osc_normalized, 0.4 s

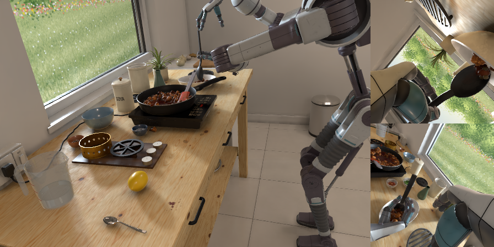R 682 -366 1214, 0 0 -100, 82 57 -1, 119, tips 21 -14 152, 30 130 154, 6 130 155. L 713 -207 1068, 64 73 25, -75 66 -2, 13, tips 22 -38 153, 30 -71 155, 7 -72 154. Base. Camera 211 1469 1461, 33 -84 -43, -94 -32 -10

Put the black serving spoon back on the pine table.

[0.000, 0.000, 0.000, 0.000, 0.000, 0.000, -1.00, 0.000, 0.000, 0.000, 0.000, 0.000, 0.000, 0.000, 0.000, 0.000, 0.158, 0.167, 0.007, -0.326, 0.307, 0.001, 1.00, 0.000, 0.000, 0.000, 0.000, 0.000, 0.000, 0.000, 0.000, 0.000, 0.000, 0.000, 0.000]
